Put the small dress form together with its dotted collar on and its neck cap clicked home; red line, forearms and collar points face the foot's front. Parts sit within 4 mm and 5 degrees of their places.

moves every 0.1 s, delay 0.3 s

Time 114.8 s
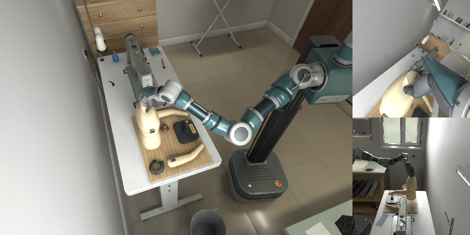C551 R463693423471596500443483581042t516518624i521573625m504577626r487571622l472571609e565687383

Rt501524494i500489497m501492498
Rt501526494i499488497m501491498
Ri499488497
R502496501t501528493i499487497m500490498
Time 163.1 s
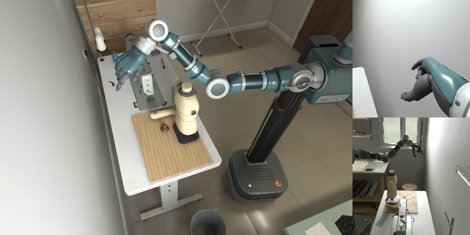C551 R454644406463593501448480417052t515501624i515592625m506544574r490540566l479539559e543656422

hold
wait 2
R503500499
hold
hold
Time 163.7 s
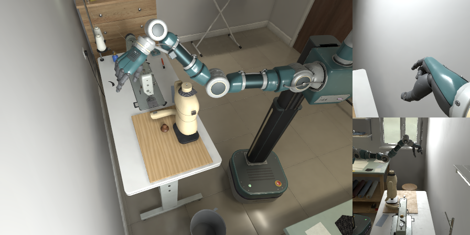C551 R454644405465594499448480417052t515501624i515592625m506544574r490540566l479539559e543655422

hold
B499499499
B495497499
B487493500
B478488500
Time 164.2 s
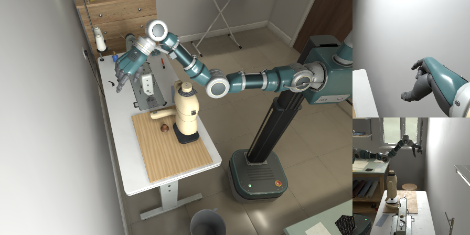C551 R455644404465594499449480417052t515501624i515592625m506544574r490540566l479539559e543656422

B468483500
B460479499
B453475500
B448472499
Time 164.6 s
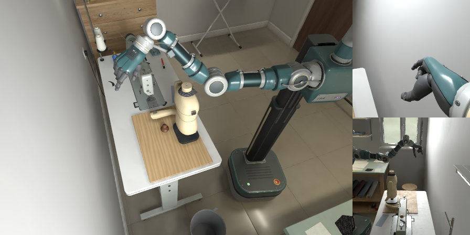C551 R452644408465593500448480417052t515501624i515592625m506544574r490540566l479539559e540656427

B444469500
B441468499
R502499501 B439467500
B439467499
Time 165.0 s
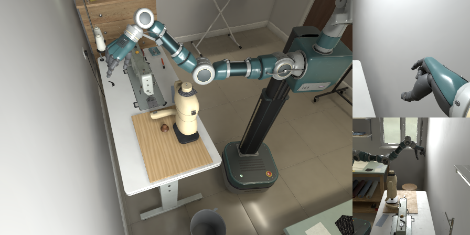C551 R440644427465594499448480417052t515501624i515592625m506544574r490540566l479539559e528655445

B441468500
B444470499
B449472500
B454475500
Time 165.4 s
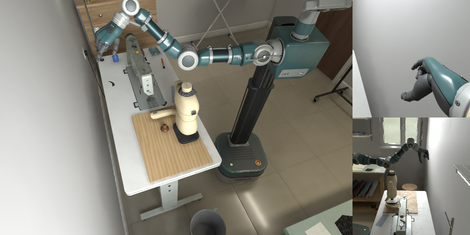C551 R424644452465594500448480417052t515501624i515592625m506544574r490540566l479539559e512656469

B461479500
B469483500
B478488500
B487493500
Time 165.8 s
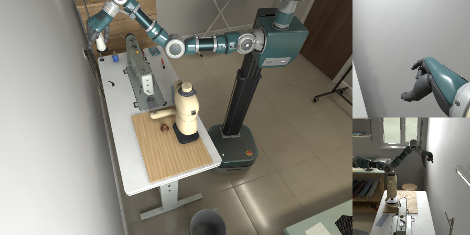C551 R410644474465594499448480417052t515501624i515592625m506544574r490540566l479539559e498656491

hold
hold
hold
hold
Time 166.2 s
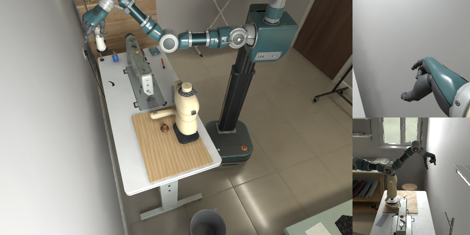C551 R404644484465594499448480417052t515501624i515592625m506544574r490540566l479539559e492656501

hold
hold
hold
hold
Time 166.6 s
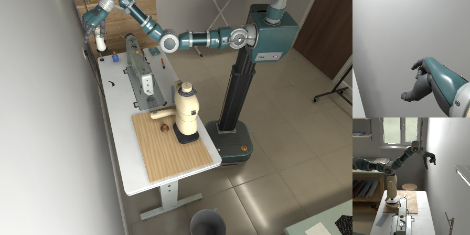C551 R404644483465594500448480417052t515501624i515592625m506544574r490540566l479539559e492656500

hold
hold
hold
Rt500498500i501503500m499500506r500499502
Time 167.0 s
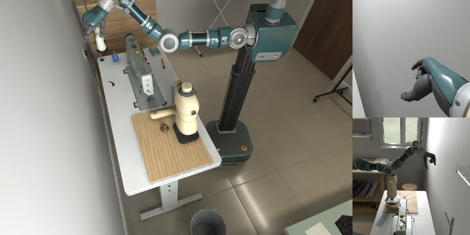C551 R404644483465594500448480417052t515501624i515592625m506544574r490540566l479539559e492656501

Rt500494500i503508500m498506525r500499519l501497508
Rt500490499i505508500m498531544r498513543l500503531
Rt500490499i505509499m496554541r497553552l496530547
Rt500493499i503506499m498547523r495559536l492561534
Rm502528506r500545511l493558511
Rm502515500r501519499l498531496
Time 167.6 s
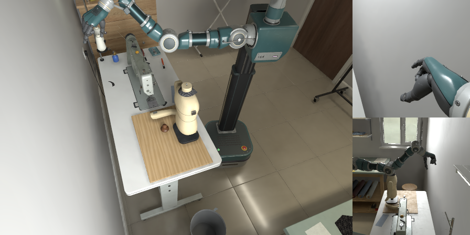C551 R404644483465594500448480417065t515495624i518600625m504551602r490539588l480536572e492656501

Rr501512497l500511495
R502500499t500503501i500497501m500495499r500501498l500497502
R503503496502501500500t500509501i500491501m500488500r500492499l500496502
R504509490505502500500t500511501i500489501m500488500r500488500
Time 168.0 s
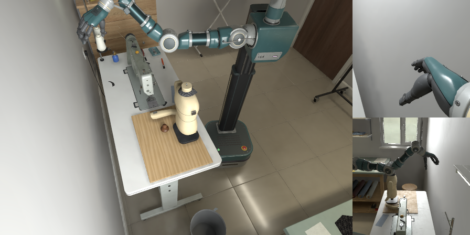C551 R404644483465594500448480417096t515488623i521606624m504601626r487599623l472598605e492656501

R505517481510504499500t500512500i500489500m500495500r500495500l500495502
R506525473513506499500t500502500i501500500r500496500
R507533468516507501500t500501500i500501500m500499500r500499500
R508540467517508503500t500502500i500499500r500497500
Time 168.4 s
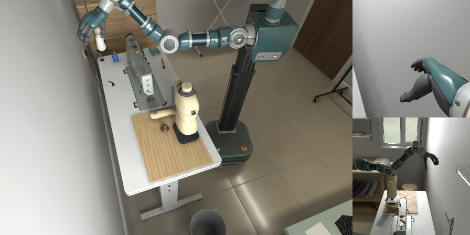C551 R404645482465593503447483417083t515496624i521596626m504593625r487595621l472596606e492657500

R509545468516508506500t500508500i500495500m500498500
R510549471514506509500t500512500i500494500m500498500
R512552476512503513500t501500500i500499500m500499500e513547506
R515554484510500515500t500496500e518553512
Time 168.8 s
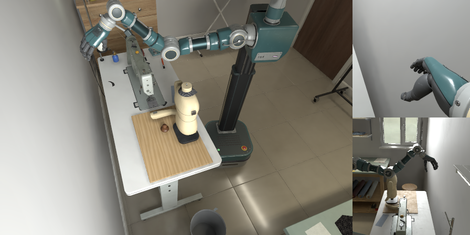C551 R406659470465590527439500421077t515501624i521594626m504591625r487592622l472592608e493668498

R518554495508496516500i500501500e524557519
R520552505507491514500
R522548515508487511500
R524545520508485508500
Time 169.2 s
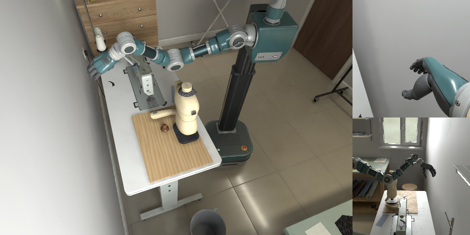C551 R410680460453576545434504425069t515506625i521590626m504590625r487591621l472592608e499687501

R526542520508483504500
R527541519508482501500
R529540516508482498500
R531541513507483496500
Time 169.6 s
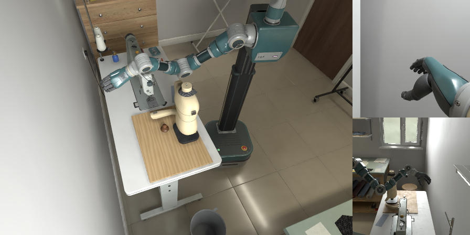C551 R419700464433561543447502415071t515504624i521590626m504590625r487591622l472592608e513710514

R533540510506483494500
R535540508506482493500
R537540506505482492500
R539540505503483491500
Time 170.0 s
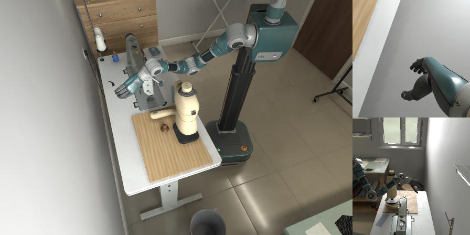C551 R430718471424558531471512405072t515504624i521590626m504590625r487591622l472592608e526718530

R541538504501484490500
R543536503501484489500
R544534502500484489500
R543531501498486489500e517498518
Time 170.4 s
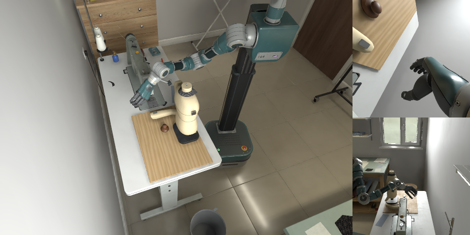C551 R446735473425564515498521402072t515504624i521590626m504590625r487591622l472592608e535718545

R539527501498488490500e516500513
R532521500498490492500
R522514500499494494500
R512508499499497497500
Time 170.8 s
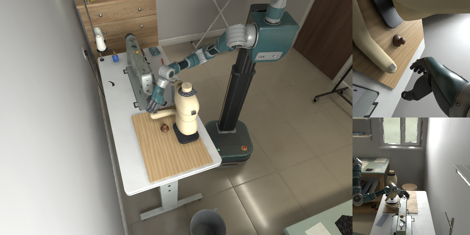C551 R464750474434575499523518404072t515504624i521590626m504590625r487591622l472592608e544717555

hold
hold
hold
hold
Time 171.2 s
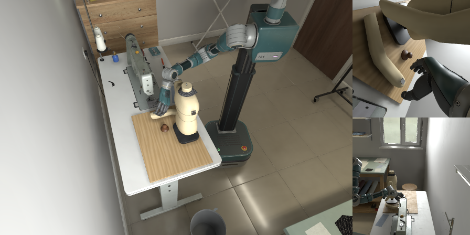C551 R474757474441580491534514407072t515504624i521590626m504590625r487591622l472592608e548717558

hold
R501500499
R501500498
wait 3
R497508500
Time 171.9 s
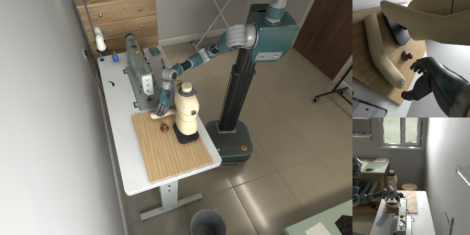C551 R474757473441581491534514407072t515504624i521590626m504590625r487591622l472592608e548717558

R494517501
R492523501501500499500
R492522501
R493520500
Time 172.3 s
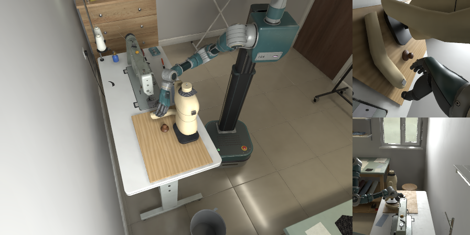C551 R473759473441581491534514407072t515504624i521590626m504590625r487591622l472592608e548717557

R495515499
R497508499
hold
R501500499
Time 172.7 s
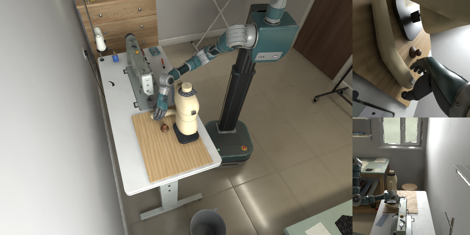C551 R470768474442581491534514407072t515504624i521590626m504590625r487591622l472592608e546718555

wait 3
Rt504510501i500495500
Rt502509501i502497501
Rt500509501i502497501
Rt499509500i502498501
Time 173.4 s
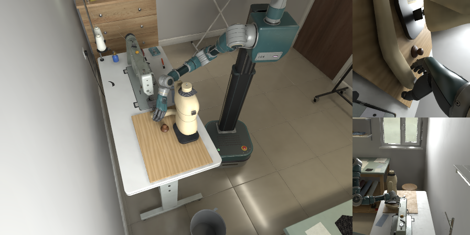C551 R469770474442581491534514407071t515504624i521590626m504590625r487591622l472592608e546718554

Rt500509500i501496500
Rt501509500i501496500
Rt501509499i500496500
Rt501509499
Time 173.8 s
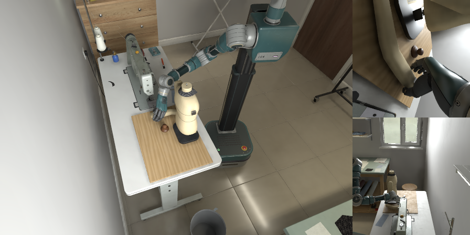C551 R469770474442581491534514407057t516516626i523586627m504590625r487591622l472592608e546718554

Rt501509499i500497500
Rt502509499i500497500
Rt502509499
hold
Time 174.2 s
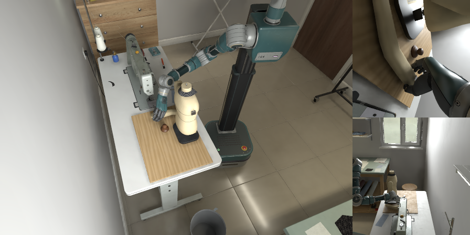C551 R469770474442581491534514407048t517524625i524583627m504590625r487591622l472592608e546718554

hold
R501498499
R501496499500500499500
R501490499500500497500
R501484500501501494500
R500477500502501491500
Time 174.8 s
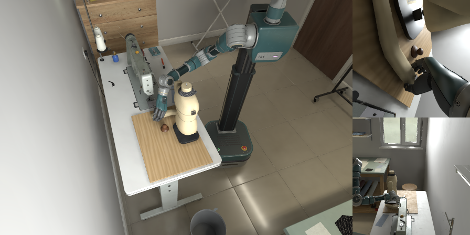C551 R469769474442581491534514407046t518527625i524585627m504590625r487591622l472592608e546718554

R499470499502501489500e478489497
R500463498503502486500
R500459499503502484500
R500458499504502482500
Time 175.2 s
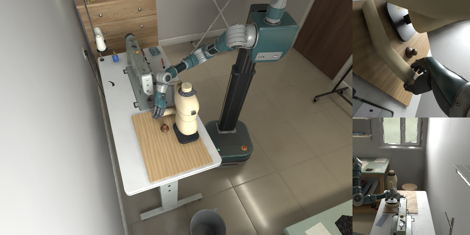C551 R469762474451587493535512407046t518527625i524586627m504590625r487591622l472592608e542716555

R500458499504501481500
R500460499504501481500
R501463500504501480500
R501467500504501480500
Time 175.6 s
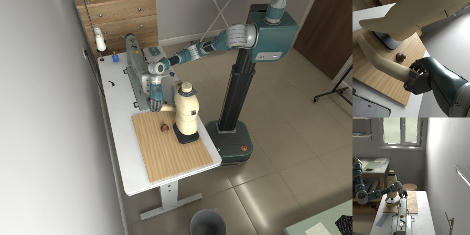C551 R469746474473596498534508406045t518527625i524586627m504590625r487591622l472592608e530708553

R501471500504501481500
R501475500504501483500
R502477500503501485500
R502475500502500488500
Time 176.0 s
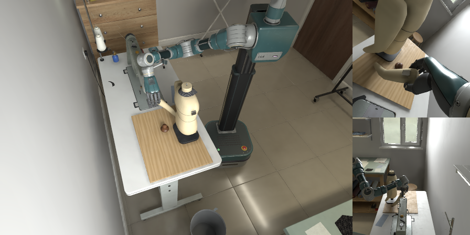C551 R470731474501600504535503406045t518528625i524586627m504590625r487591622l472592608e518700548

R502474500502500492500
R501477500
R501484500501500499500
R501490500
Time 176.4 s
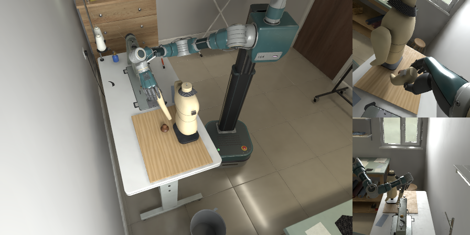C551 R471720474521598507535500406045t518528625i524586627m504590625r487591622l472592608e511694543

R501495500
hold
hold
hold
